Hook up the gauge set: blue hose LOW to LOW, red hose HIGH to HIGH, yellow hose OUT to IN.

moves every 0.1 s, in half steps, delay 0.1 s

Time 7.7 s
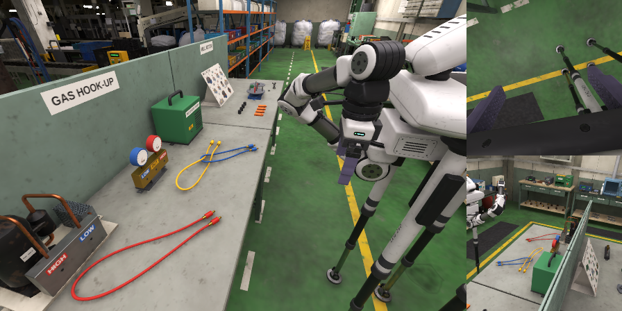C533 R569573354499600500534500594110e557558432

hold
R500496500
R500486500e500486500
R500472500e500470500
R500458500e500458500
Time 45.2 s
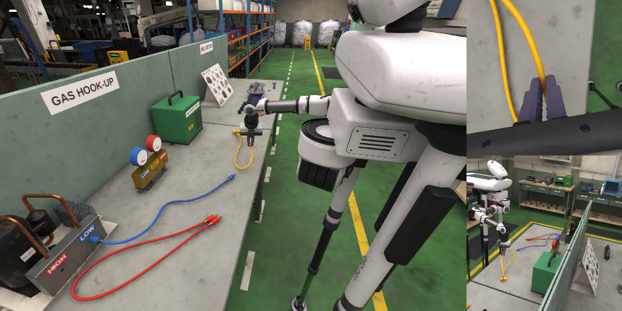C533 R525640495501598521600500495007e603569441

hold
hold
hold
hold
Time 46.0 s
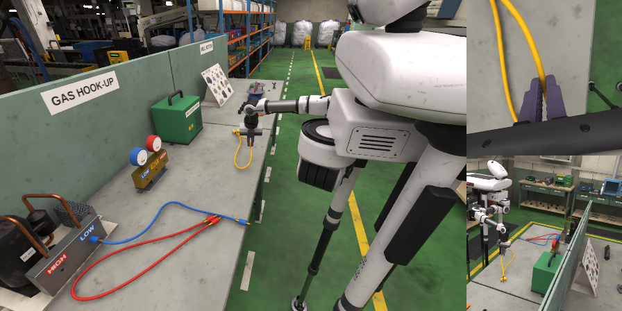C533 R525640495501598521600500495007e603569441

R488512489500476500500
R482522483500466500500
R477530480500460500500
R479538479500460500500
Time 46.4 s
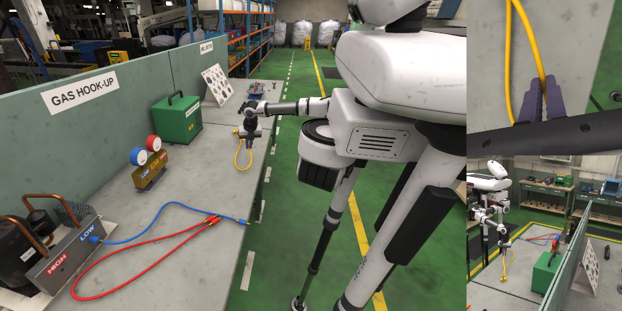C533 R522643493498598521599499514007e604571440

R482544483501464502500
R486540488501476502500e503532501
R491532492498486501500
R497518497
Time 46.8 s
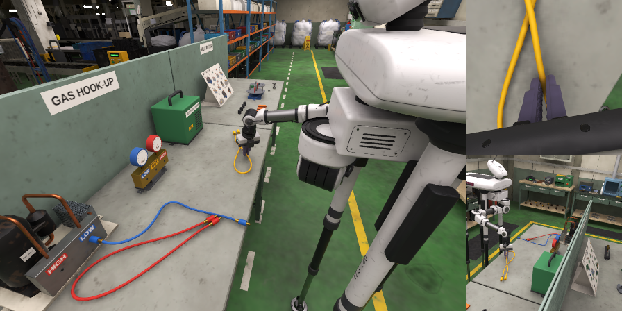C533 R519652489492598519593500537007e604577441

R499508498500498500500
hold
hold
R500498500500500500523
hold
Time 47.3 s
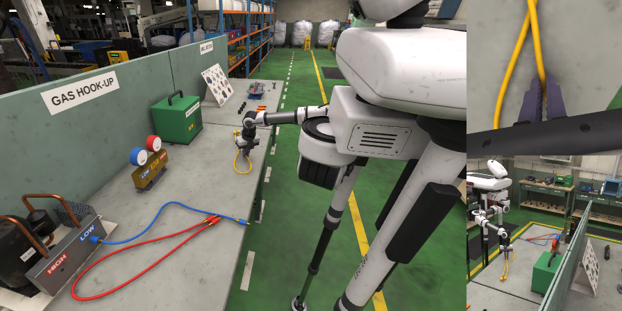C533 R519653489492598519593500538007e604578441

hold
hold
hold
hold
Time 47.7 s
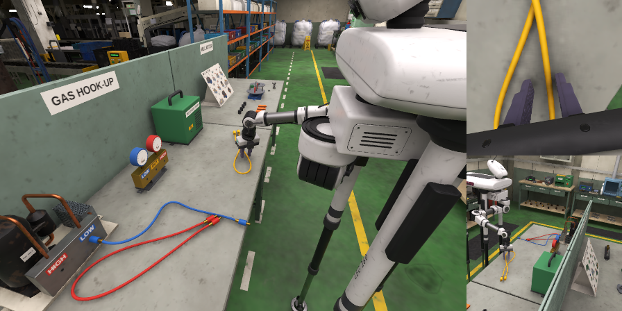C533 R519653489492598519593500538030e604578441

R501496502
R501476502
R500448500
R500422500
R501408496500502500500
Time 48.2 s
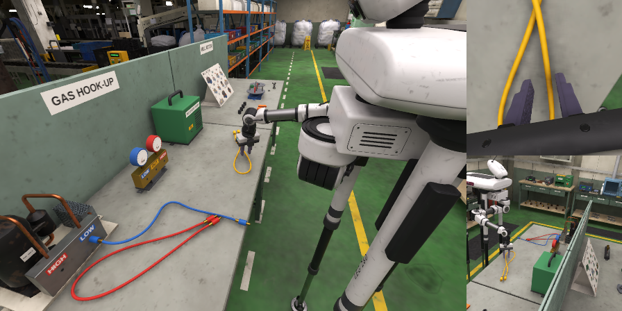C533 R519648489492598519593500538030e604574441

R497420470503520501500
R492440440504538501500
R490462419506550500500
R490476413506554500500e491470499
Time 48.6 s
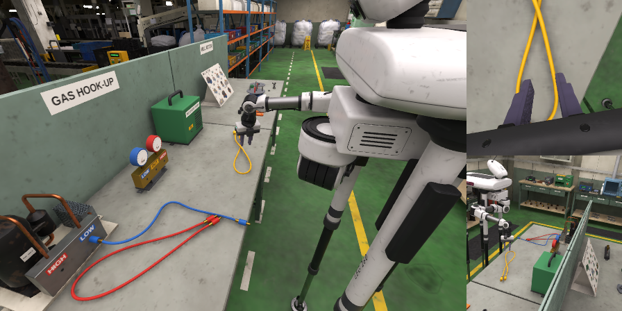C533 R518630481495597523598500520030e606562438

R489486411506556500500e483478505
R489488411506556500500e474480510
R489490411506558498500
R489492409505558496500
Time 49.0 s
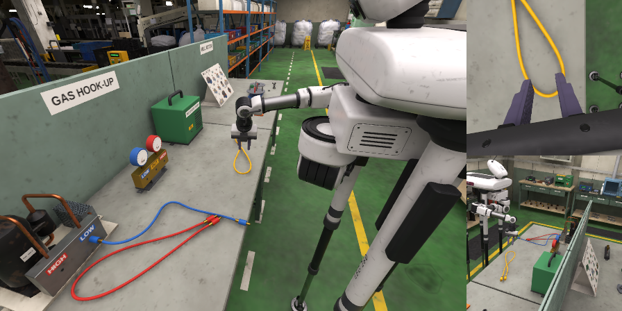C533 R516627464504596528599500484030e603558439

R489494409505556496500
R489494411507556496500
R489494411507558496500
R489496411505558494500
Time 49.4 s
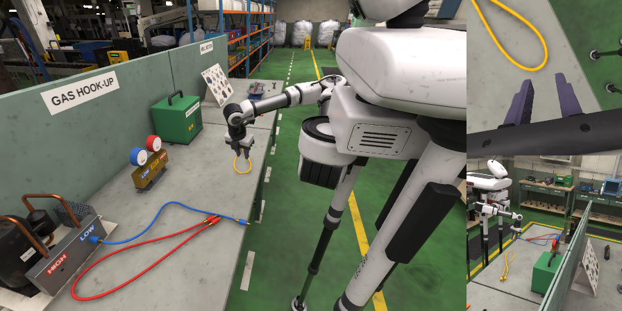C533 R513625442520594528581500441030e586552445

R489500411503556495500
R491502411502556493500
R491504411504558492500
R489506411504558492500
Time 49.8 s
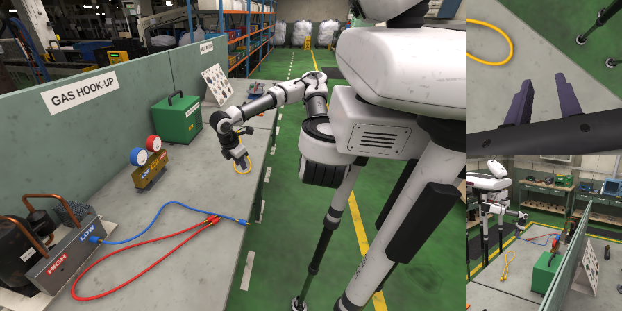C533 R511625423534592519550500413030e570551448

R489510411502556493500
R489514411500556494500
R489518411500558492500
R491524411500558492500
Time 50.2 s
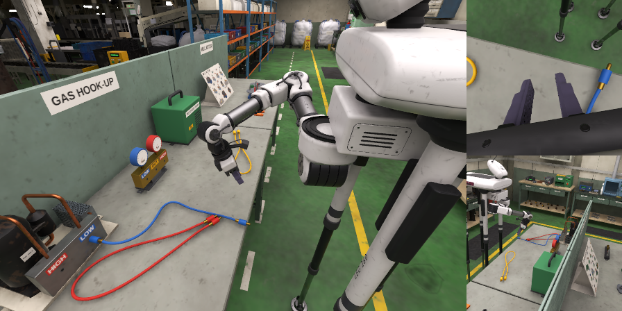C533 R509627406543590507515500401030e559551448

R490534413500556492500
R492540419498552494500
R492540433498542494500
R495534451497530497500
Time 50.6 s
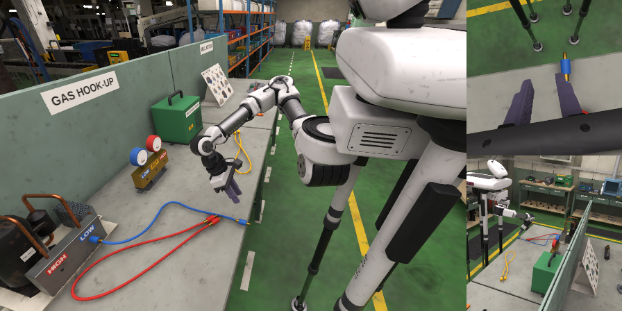C533 R507634388547587488475501403030e548556449

R496520474497516499500
R500508492
R500500500501502502500
R500500500
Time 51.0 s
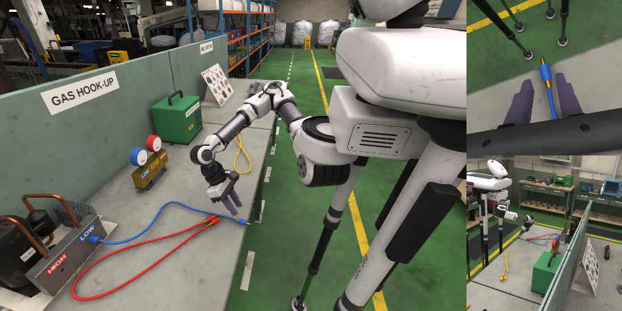C533 R507639381547586481461500408030e544560449

R500500500500500500500
R502502499500498500496
R510510497500496500500
R519520494500494500500e504516505
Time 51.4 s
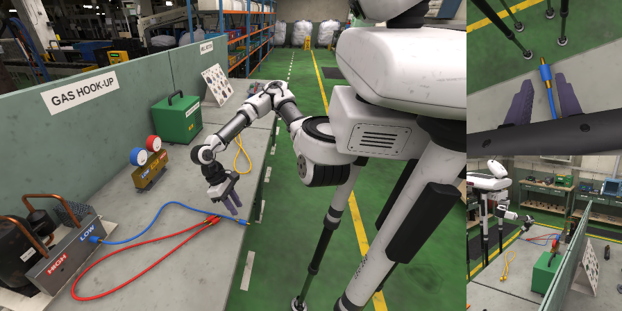C533 R507639381546587481461500408030e545559449

R521534494500494500500
R517544495500494500500
R509546495
R504542499
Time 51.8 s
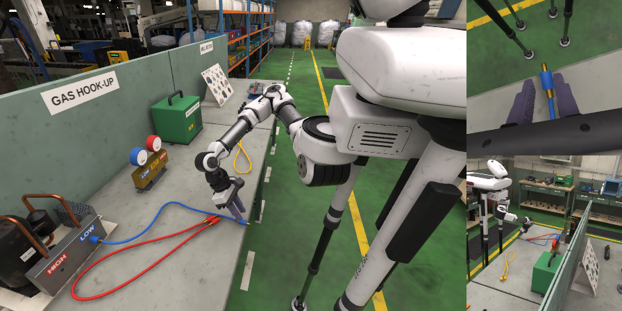C533 R511646380547587483465500406026e544564450

R500532500
R500522500
R500512500
hold
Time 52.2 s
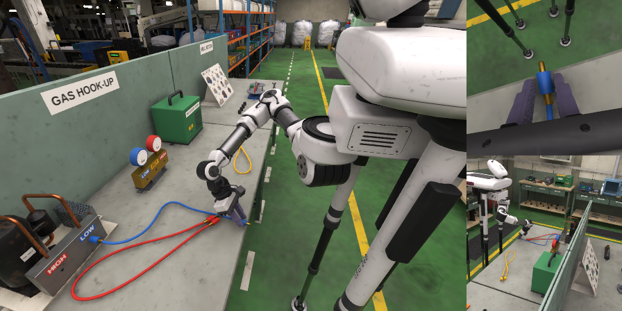C533 R511653380547586483466500406026e542568450

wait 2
R498500501500500500474
hold
R500500500
hold
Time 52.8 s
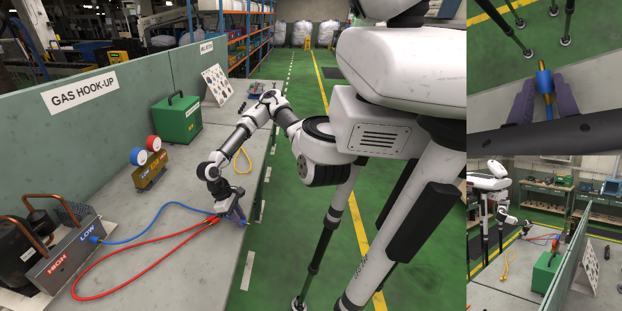C533 R511653380547587483466500406020e542568450

hold
hold
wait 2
R503480518500490500500
R505458538500480500500
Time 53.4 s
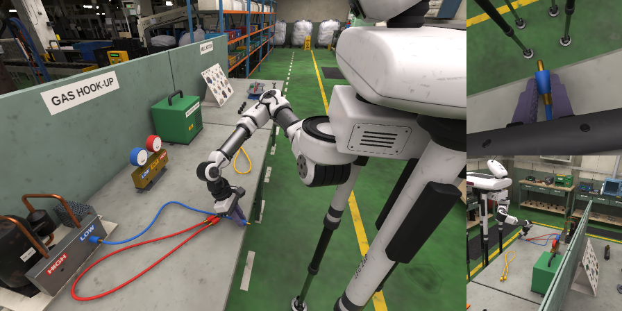C533 R511652381547587484468500405017e543567450

R504442555500464500500
R501434565500452500500
R492438563500444500500e508458491
R485448555500442500500e497468490
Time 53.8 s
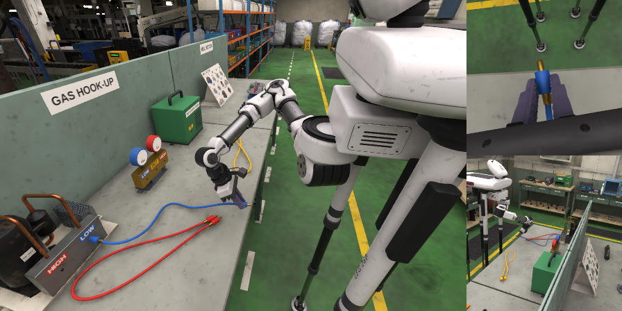C533 R511640392549587497495500400017e546558449

R479460546502440499500e484474490
R473468542502440499500
R469476537500440500500
R468480533500440500500
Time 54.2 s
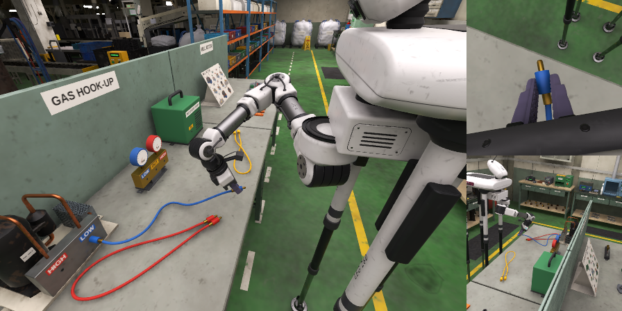C533 R507632402546587519538500408017e545552447

R465484528500440500500
R460486525500442500500
R457488524500442500500
R453492523501440502500
